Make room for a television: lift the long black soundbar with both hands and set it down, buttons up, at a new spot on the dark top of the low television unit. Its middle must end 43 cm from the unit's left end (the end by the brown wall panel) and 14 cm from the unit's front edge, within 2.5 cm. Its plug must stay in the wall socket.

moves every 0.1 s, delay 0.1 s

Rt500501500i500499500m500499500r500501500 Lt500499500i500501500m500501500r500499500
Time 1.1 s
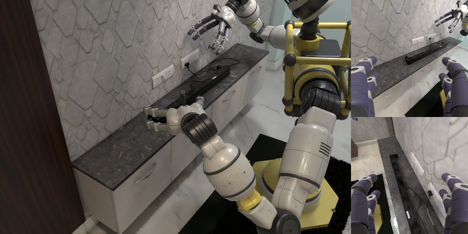C536 R542697720438568461445497583202t529383735i529616735m471616735r471384735e648722818 L500700540473539588595496531202t530617735i529383734m471383734r471617734e595755438

R501502502501500500500t500512500i500488500m500488500r500512500 L500502505498500501500t500488500i500512500m500512500r500488500
R502506504502499500500 L500506512495500504500i500512500m500512500r500488500
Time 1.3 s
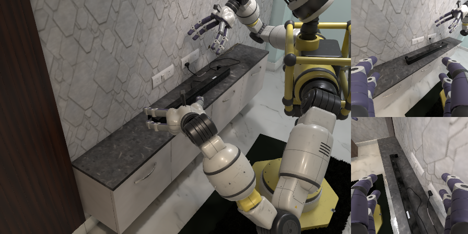C536 R542697720438568461445496583202t529384735i529615735m471615735r471385735e648722818 L500700540473539588595496531202t530616735i529384735m471384735r471616735e595755438

R504512507503498500500t500510499i500489499m500489499r500511499 L500511521491500507500t500490500i500511500m500511500r500489500
R506516510505498499500t500506499i500490499m500490499r500510499 L500515530487499509500t500494500i500511500m500511500r500489500
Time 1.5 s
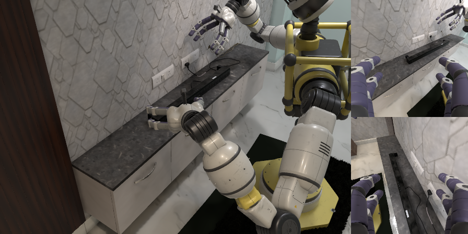C536 R543699721438569462444495583184t529395735i529605735m471605735r471395735e649722819 L500702543472543586595502530185t530605735i529395735m471395735r471605735e594754437

R508518511506498499500t500505500i500489500m500489500r500511500 L501516536485499510500t500495500i500511500m500511500r500489500
R509518511506497499500t500506500i500488500m500488500r500512500 L502515537484500510500t500494500i500511500m500511500r500489500
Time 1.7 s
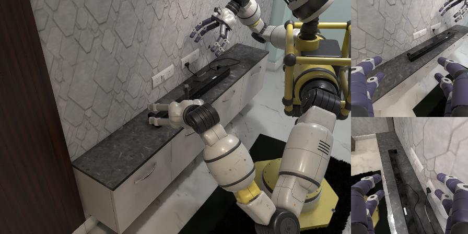C536 R544703723439571464443492581174t529399734i529598734m471598734r471402734e652722820 L499706550468550581595511530175t530602735i529401735m471401735r471599735e593751436

R510516510505497499500t500508500i500488500m500488500r500512500 L501514535485501509500t500493500i500511500m500511500r500489500
R510514510504498499500t500508500i500488500m500488500r500512500 L501511532487502508500t500492500i500511500m500511500r500489500e480469495
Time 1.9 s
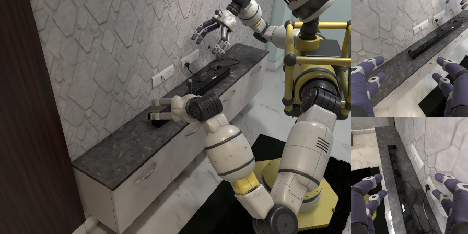C536 R546707726440572466440488579163t529403734i529591735m471591735r471409735e656722821 L499709558464557574593522528164t530598735i529408735m471408735r471592735e589745434

R509513509504498499500t500508500i500488500m500488500r500512500 L501510529488502507500t500492500i500511500m500511500r500489500e481465494
R509512508504498499500t500508500i500488500m500488500r500512500 L501510529488502507500t500492500i500511500m500511500r500489500e476472503
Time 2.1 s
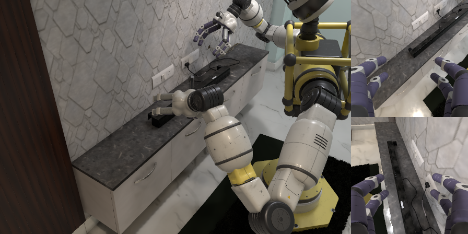C536 R549710728441574467439486578150t529408734i529584734m471583734r471416734e660722822 L500712564462562568592530524151t530592735i529415735m471415735r471585735e584738433

R510512508504498499500t500509500i500488500m500488500r500512500 L501510528489502506500t500491500i500512500m500512500r500488500
R510512507504498499500t500510500i500488500m500488500r500512500 L501511528489502505500t500491500i500512500m500512500r500488500
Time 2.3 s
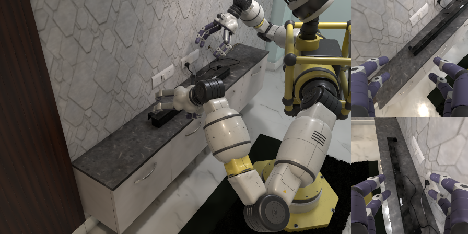C536 R551713730442575469438484577137t529414734i529576734m471576734r471424734e663722823 L500715570459566563591537520140t530587735i529422735m471422735r471578735e579731434

R510512507503498499500t500510500i500488500m500488500r500512500 L501510530488503505500t500491500i500512500m500512500r500488500
R511513508504498499500t500510500i500488500m500488500r500512500 L501510533486503505500t500491500i500512500m500512500r500488500
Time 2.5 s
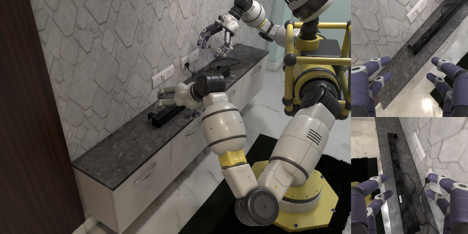C536 R553716731443577470437482575123t529420734i529569734m471569734r471431734e666722824 L500717576457570557589542516126t530581735i529429735m471429735r471571735e572730439

R513514509504498499500t500510500i500488500m500488500r500512500 L500511536485503505500t500490500i500512500m500512500r500488500
R515515509504497499500t500510500i500490500m500490500r500510500 L500512539483504506500t500490500i500512500m500512500r500488500
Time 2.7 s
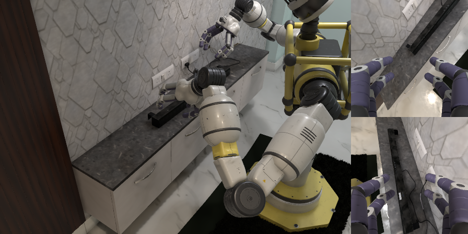C536 R555718733444578472435480574109t529427734i529561734m471561734r471439734e670721825 L500720583456574550588547509113t530575735i529437735m471437735r471563735e562730447

R515516509504497499500t500512500i500495500m500495500r500505500 L501513541482504505500t500490500i500505500m500505500r500495500
R515516508504497499500t500512500i500497500m500497500r500503500 L500513540482504504500t500489500i500505500m500505500r500495500e455490564
